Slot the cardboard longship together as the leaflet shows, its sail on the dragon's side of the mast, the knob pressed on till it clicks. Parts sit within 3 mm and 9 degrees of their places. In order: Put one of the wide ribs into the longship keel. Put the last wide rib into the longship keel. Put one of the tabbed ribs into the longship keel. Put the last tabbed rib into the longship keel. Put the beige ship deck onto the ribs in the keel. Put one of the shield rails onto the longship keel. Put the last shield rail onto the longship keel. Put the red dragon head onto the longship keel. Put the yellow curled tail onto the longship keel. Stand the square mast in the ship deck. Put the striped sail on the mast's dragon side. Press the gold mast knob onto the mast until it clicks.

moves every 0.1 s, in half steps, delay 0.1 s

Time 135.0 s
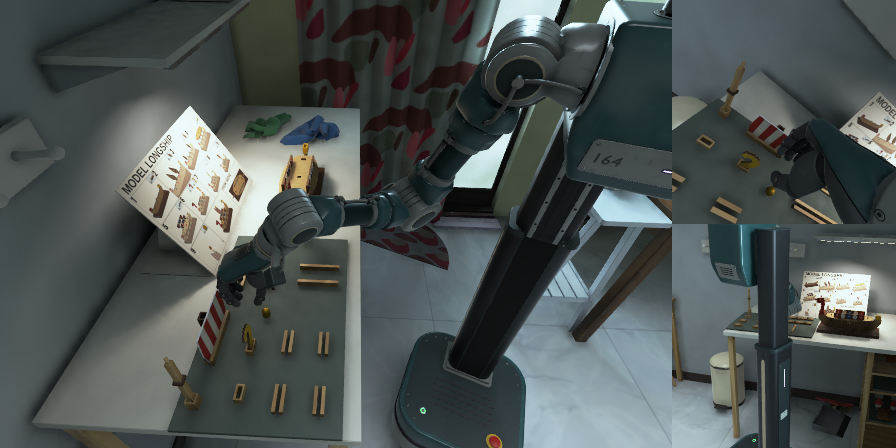C541 R458641350501600500400501504024t515528625i521567625m504566625r488567621l473569610e543621400

R500520476
hold
hold
hold
hold
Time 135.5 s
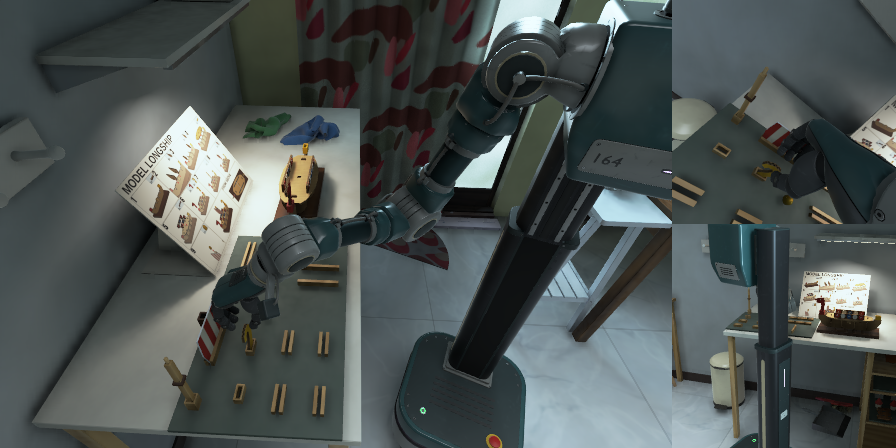C541 R457645343501600500400501504024t515528625i521567625m504566625r488567621l473569610e542621395

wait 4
R502498504
R504498506
hold
hold
hold
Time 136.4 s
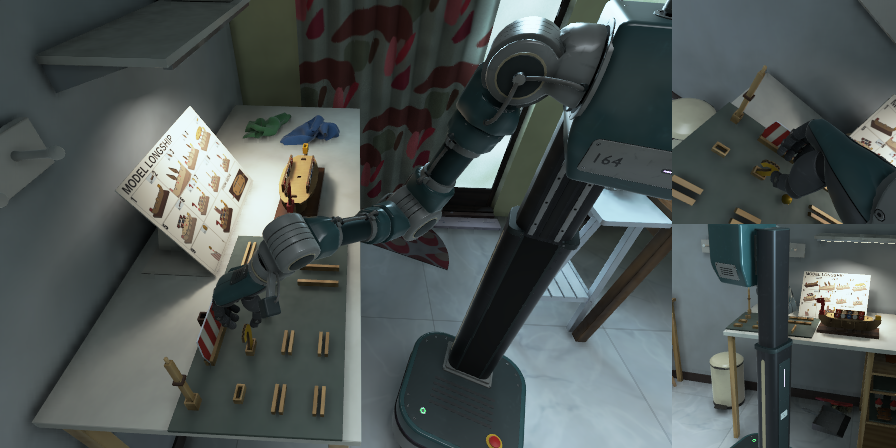C541 R457645344501600500400501504024t515528625i521567625m504566625r488567621l473569610e542621395

R502514500
R504528500500502502500
R504534500
R504528500
R502516500
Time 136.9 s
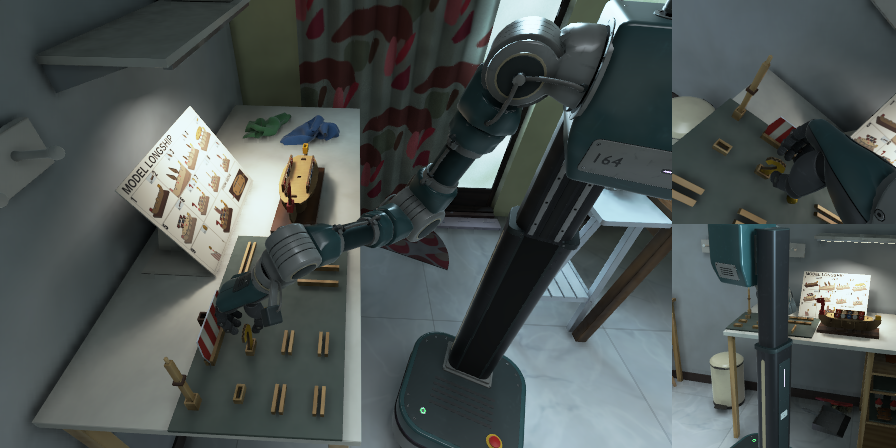C541 R457651344500600500400500505024t515528625i521567625m504566625r488567621l473569610e544622395

hold
hold
hold
Rt501511499i501496500m500494499
Rt501514498i501491498m500492497
Rt502515497m500492497
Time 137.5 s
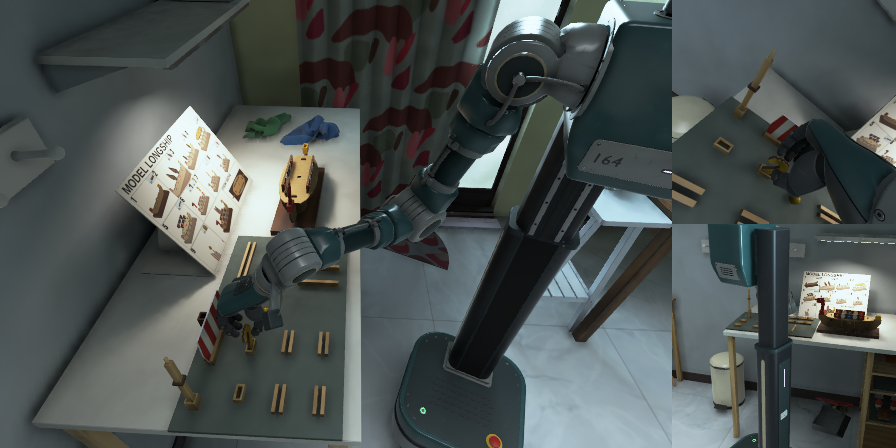C541 R457652344500600500400500505016t516533624i522564625m504563625r488567621l473569610e545622395

Rt502515496i500492497m500492496
Rt502515495i499492497m500492496
Rt502517493
Rt502518492i499492497
Rm501493496
hold
Rt501517493
hold
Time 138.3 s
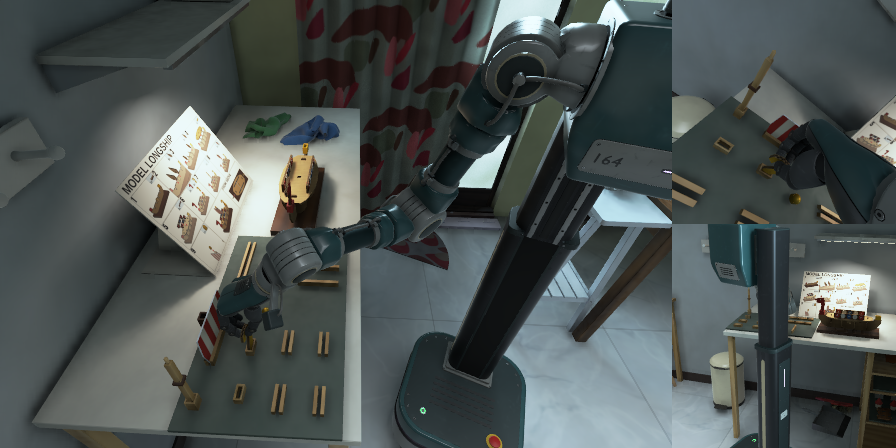C541 R457652344500600500400500505001t517542623i522559624m504558622r488567621l473569610e545622395

hold
R502472502
R502446510
R500434540
R499442574500498500500
R497456600e503484570
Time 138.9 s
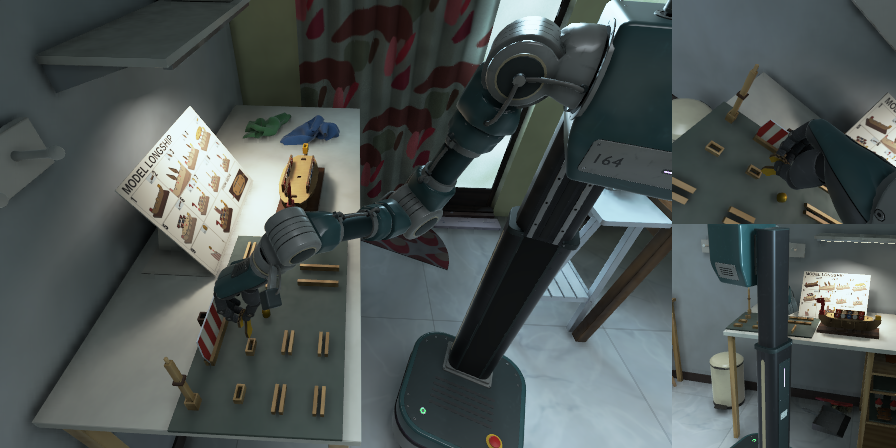C541 R457643349500600500400500505000t517543623i522559624m504557622r488567621l473569610e543621397

R497466610498498500500
R497474612
R497478612500498500500
R497480612500498500500
R497480612500498500500
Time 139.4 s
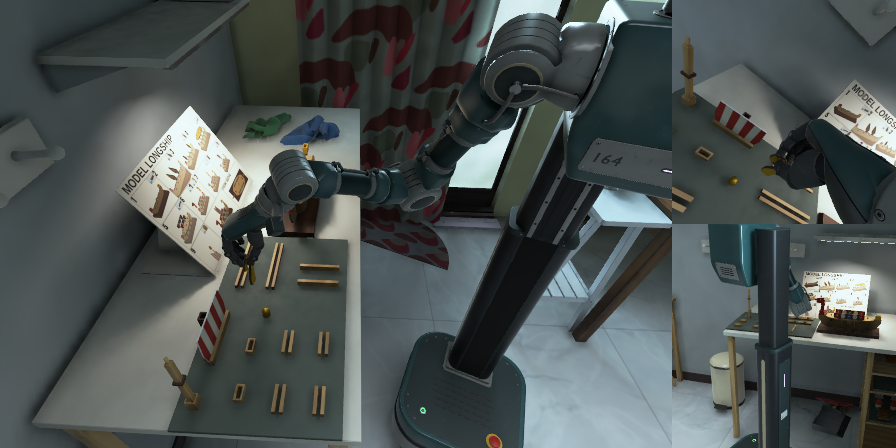C541 R456635377500600499400500503000t517543623i522559624m504557622r488567621l473569610e547617414

R497480612
R495480612500498500500
R495480612
R497480612500498500500
R501480612
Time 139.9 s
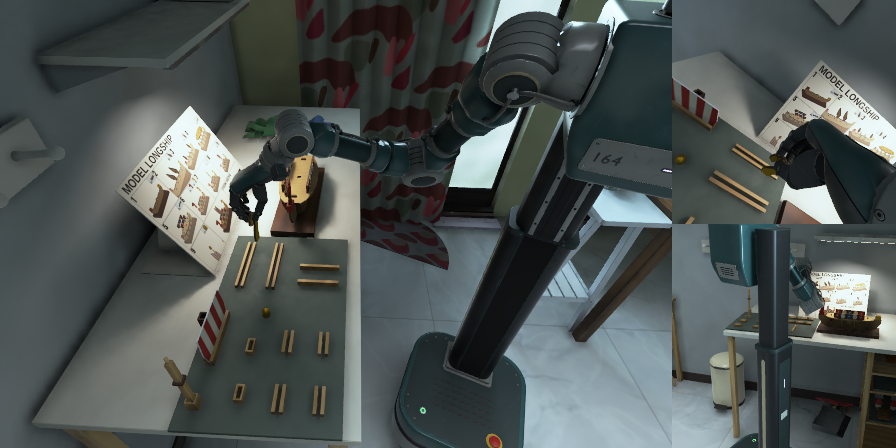C541 R454630406500600498400500501000t517543623i522559624m504557622r488567621l473569610e552611428

R505480612500498500500
R509480610
R515478610
R519480608500498500500
R523480608498498500500
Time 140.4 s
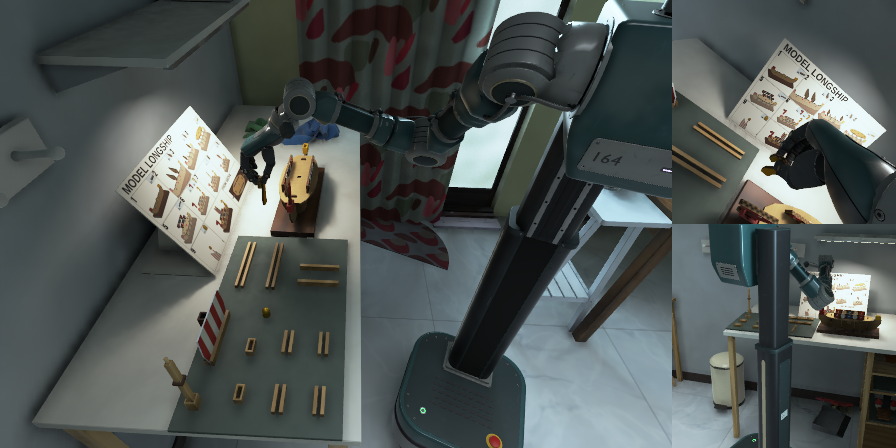C541 R456625435500600497400500500000t517543623i522559624m504557622r488567621l473569610e557604439

R527480606
R531480606
R533480604500498500500
R533480604
R533478604500498498500
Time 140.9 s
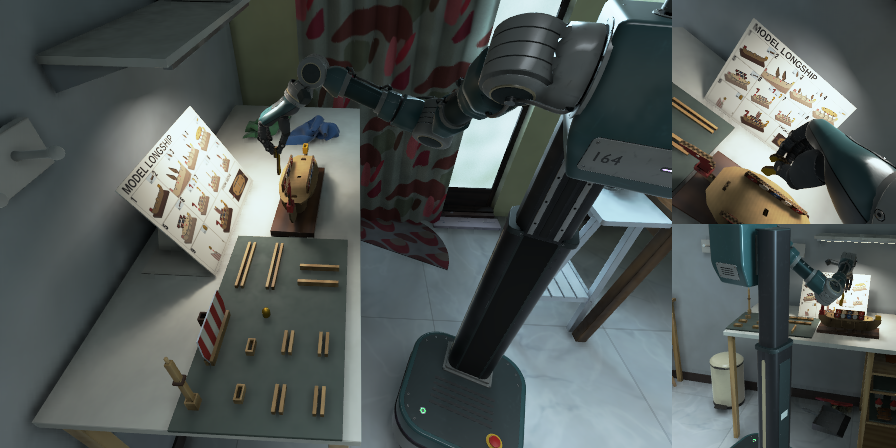C541 R463620463501600496400500498000t517543623i522559624m504557622r488567621l473569610e563596447

R533480604500498498500
R533480602
R535480604500498500500e482472518
R535484604e468476514
R533494602500498500500e466466518
